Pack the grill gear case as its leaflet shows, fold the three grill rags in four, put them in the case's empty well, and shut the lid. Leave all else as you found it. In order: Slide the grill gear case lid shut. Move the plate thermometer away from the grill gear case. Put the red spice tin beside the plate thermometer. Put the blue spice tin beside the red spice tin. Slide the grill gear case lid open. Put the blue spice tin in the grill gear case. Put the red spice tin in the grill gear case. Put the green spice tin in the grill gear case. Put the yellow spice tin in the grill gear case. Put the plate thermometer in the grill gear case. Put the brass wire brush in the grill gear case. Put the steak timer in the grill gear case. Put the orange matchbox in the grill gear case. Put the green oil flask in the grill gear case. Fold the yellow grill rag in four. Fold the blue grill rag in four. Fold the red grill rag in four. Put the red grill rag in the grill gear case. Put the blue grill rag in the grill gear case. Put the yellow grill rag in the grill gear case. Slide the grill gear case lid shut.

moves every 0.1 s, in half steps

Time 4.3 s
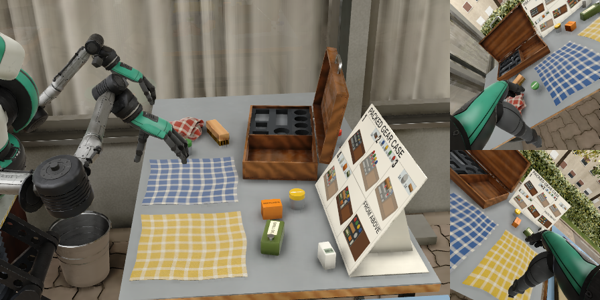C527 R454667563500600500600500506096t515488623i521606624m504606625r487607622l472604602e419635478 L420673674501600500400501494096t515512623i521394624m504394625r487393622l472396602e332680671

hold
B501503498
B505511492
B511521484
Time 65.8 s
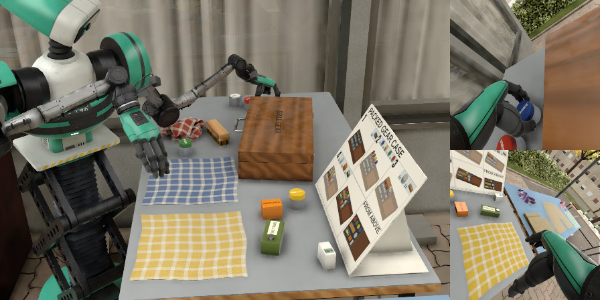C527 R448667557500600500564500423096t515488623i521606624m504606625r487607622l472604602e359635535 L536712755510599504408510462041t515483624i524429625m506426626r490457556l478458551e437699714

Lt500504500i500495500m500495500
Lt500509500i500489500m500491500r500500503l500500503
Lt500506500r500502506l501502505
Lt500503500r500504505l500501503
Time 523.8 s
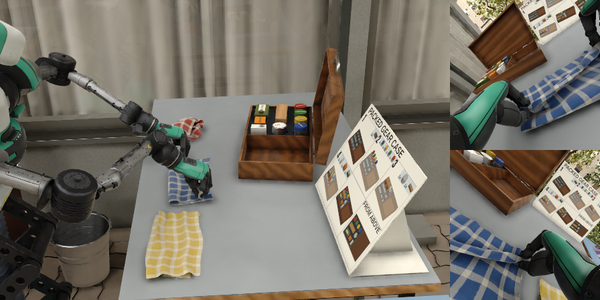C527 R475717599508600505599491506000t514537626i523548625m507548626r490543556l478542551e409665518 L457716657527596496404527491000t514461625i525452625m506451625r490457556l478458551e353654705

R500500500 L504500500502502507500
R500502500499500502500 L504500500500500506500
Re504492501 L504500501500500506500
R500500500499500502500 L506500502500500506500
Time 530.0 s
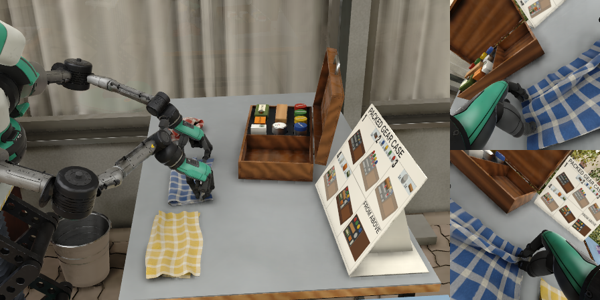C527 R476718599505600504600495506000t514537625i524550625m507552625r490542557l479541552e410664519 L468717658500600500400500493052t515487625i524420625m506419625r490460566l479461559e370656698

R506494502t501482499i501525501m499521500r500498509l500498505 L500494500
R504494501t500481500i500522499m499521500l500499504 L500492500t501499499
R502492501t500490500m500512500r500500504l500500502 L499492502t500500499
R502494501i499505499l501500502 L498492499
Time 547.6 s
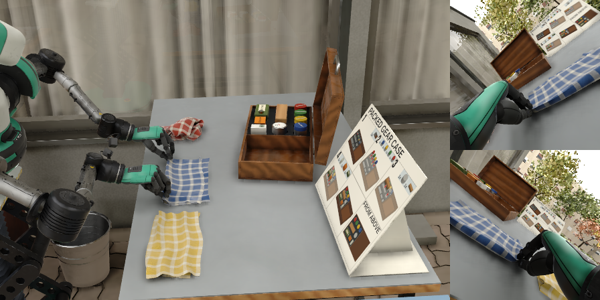C527 R448716597553585503585447505000t515539625i525550626m506551625r490543556l478542551e404673510 L446714657553585503415553494000t515460625i524449626m506449626r490457556l478458551e343651707

R489506500
L496502500501500498500
hold
hold
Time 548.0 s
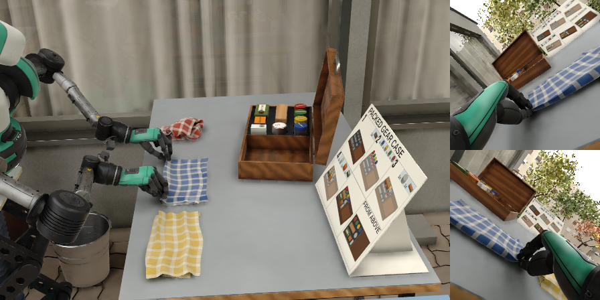C527 R447717597554584503584446505000t515539625i525550626m506551625r490543556l478542551e404674510 L445715657554584503416554494000t515460625i524449626m506449626r490457556l478458551e342651707

R500498500 L500496500
R500496500t501510496i498498499m500498498r500499502l500499501 L500494500t501488495i499503498m500502497r500501502l500501501
R500494500t500498499i500511502m500508500r500499504l500499503 L500494500t501502498i500491501m500492499r500501504l501501502
R501494498t500489499i500515501m500514500r500496507l501498507 L500494500t500511499i500486500m500486500r500503507l501502507
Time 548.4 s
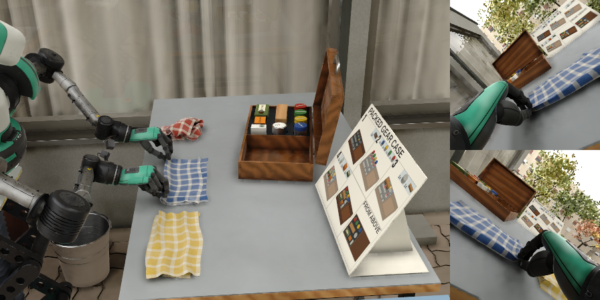C527 R447716598554584503584446505000t515540624i524555626m507555625r490542558l478541553e404674510 L445714657554584504416554494000t515460624i524445626m506445624r490458559l478459553e342651707

Rt500487500i500513499m500515500r500498508l501499505 Lt500514500i500485500m500486501r500502508
R498498499i499509498m500510500 Li500490499l500501505
Rt500495500m500504500l500500502 Lt500505500i500496499m500497500r500500502l500501502
Rt500499500i500502500r500500502 Lr500500501l500500501
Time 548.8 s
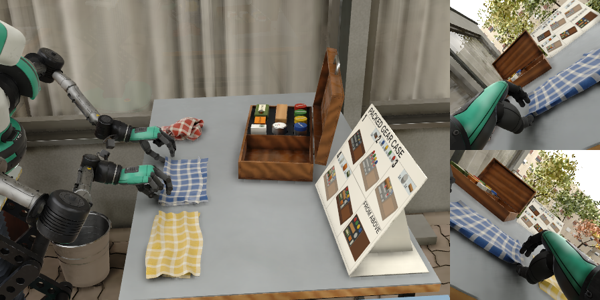C527 R447715597554584503584446505025t515527624i523566625m507567625r490540566l478540558e404673510 L445714657554584504416554494025t515473624i524433625m506434625r490460565l479461559e342651708

R500500500m500499500r500500501 Li500501500l500500501
Rl500500501
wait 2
R487496500l501499501 L488498498
R477494498e502498501 L475494497i500499500
R469492497e502498501 L468490499
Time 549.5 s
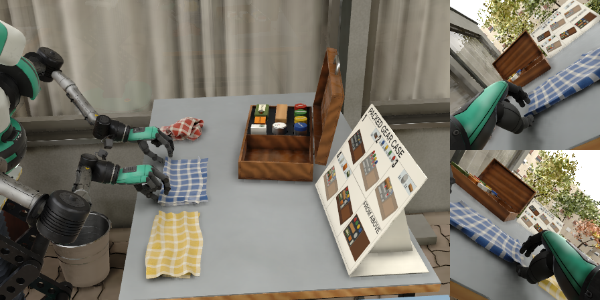C527 R444715597554584503584446505024t515527624i524566625m506566625r490540566l479539560e404674510 L442714657554584503416554494024t515473624i524434625m506434625r490460566l478461559e341650708

R469488497499500502500t500497500i500503500m500503500 L468486499501500503500t500503500i500497500m500497500
R475478499499500508500 L477478498499500508500
R485470499499500515500t500497500i500503500 L485470499499500515500
R494462500500500517500t500496500i500504500m500504500 L494462500499500519500t500504500i500496500m500496500
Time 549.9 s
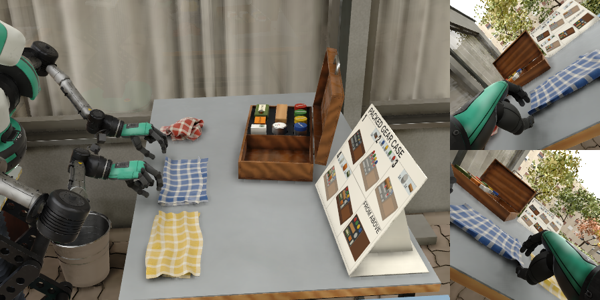C527 R439711597550587503587450505030t515525624i524569625m507569625r490540566l479539560e404673510 L437710656550587503414550494030t515475624i524431625m506431625r490460566l478461559e337644709

R496460499498500518500t500497500i500503500 L498460499499502521500t500502500i500497500m500498500
R501458498497500520500t500495500i500505500m500506500e510478497 L501460498499502521500t500505500i500494500m500495500
R500460500499500521500t500497500i500502500m500502500e511476500 L500460500499500519500t500502500i500498500m500498500
R500460500499500519500t500494500i500506500m500505500 L500460500498500518500t500506500i500494500m500494500
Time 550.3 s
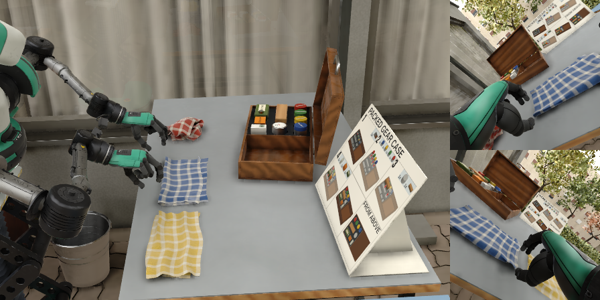C527 R439703597537593502593463506039t515520624i524574625m507574625r490540566l479539560e406669509 L437702656537593503407537494038t515479624i524426625m506427625r490460566l478461559e336640709

R500462500498500518500t500497500i500502500m500502500 L500462500498500518500t500502500i500499500m500498500
R500468500499500515500t500495500i500505500m500505500 L500468500498500516500t500506500i500495500m500495500
R500478500500500511500 L501478498500500513500
R500488500 L500488500
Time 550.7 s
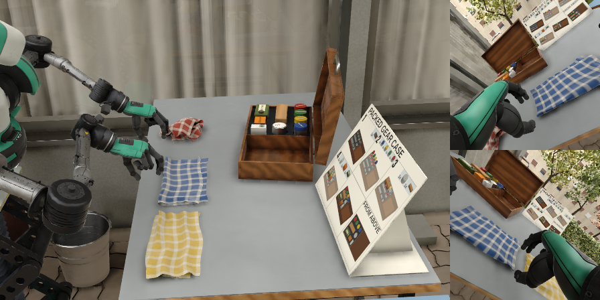C527 R438697597527596502596473506048t515515624i524578625m507578625r490540566l479539560e407667510 L436696656527596502404527494048t515484624i524422625m506422625r490460566l478461559e336639709

R500494500499500502500
hold
R500500500
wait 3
R501502498
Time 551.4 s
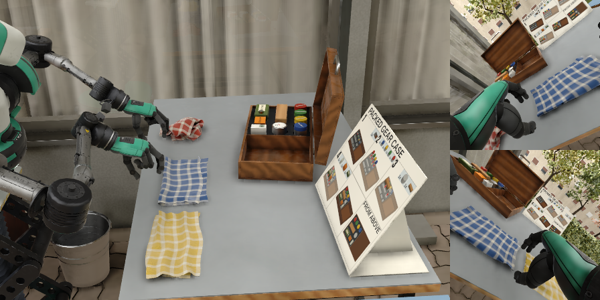C527 R438697597526596502596474506050t515514624i524579625m507579625r490540566l479539560e407666510 L436695656526597502404526494050t515486624i524421625m506421625r490460566l478461559e336639709

hold
hold
R500498500
hold
B500502501
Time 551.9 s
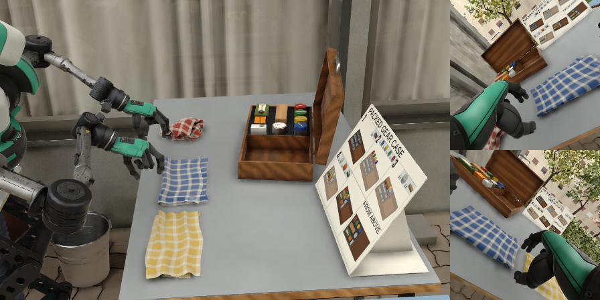C527 R438697597526596502596474506050t515514624i524579625m507579625r490540566l479539560e407666510 L436695656526597502404526494050t515486624i524421625m506421625r490460566l478461559e336639709

B501510503
B503521506
B505532510
B506541513
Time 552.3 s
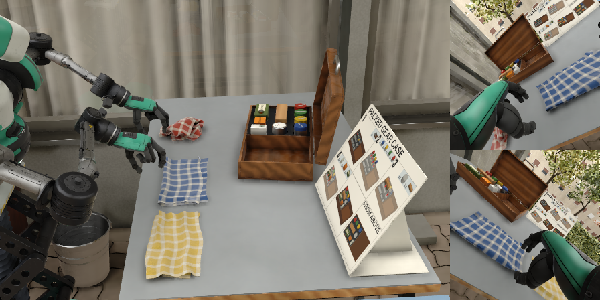C527 R439697608526596503596474508050t515514624i524579625m507579625r490540566l479539560e409666518 L435695668526597503404526492050t515486624i524421625m506421625r490460566l478461559e334639716

B506549515
B507556517
B507560519
B507562519
